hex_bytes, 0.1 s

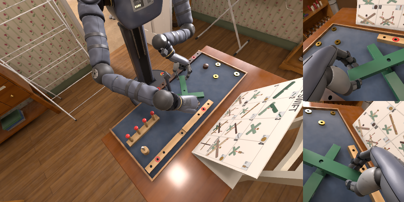R 86 583 325, 0 95 32, 100 0 1, 25, tips 15 28 124, 24 67 126, 6 68 125, -10 43 56, -22 41 51. L 84 587 496, 1 92 -40, -100 0 -1, 25, tips 15 -28 124, 23 -67 125, 7 -67 125, -10 -43 56, -22 -42 51. Base. Camera 659, -12 85 52, 99 14 0

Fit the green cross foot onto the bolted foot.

7F1800832800800800E568008008008008008008008008008008008008008008007F07FF837800800800E5C800800800800800800800800800800800800800800800800800800
